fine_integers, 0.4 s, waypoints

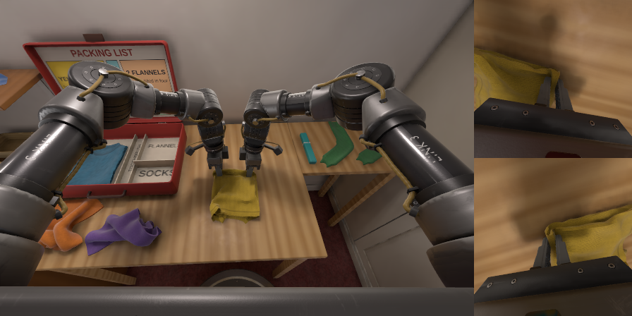R 529 -45 22, -15 8 -99, -99 -5 15, 12. L 533 69 22, -14 -8 -99, 99 3 -15, 11. Base. Head 0 52. Camera 125 0 627, 62 0 -79, 0 -100 0
52870,-4467,2220,22247,-21372,-2566,1202,53277,6898,2194,-21378,-22188,2405,1128,0,0,0,21,9063

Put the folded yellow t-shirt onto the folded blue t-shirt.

52599,-4481,2346,22433,-21693,-2086,559,52959,6894,2275,-21659,-22452,1913,590,109,2,-4,23,9063
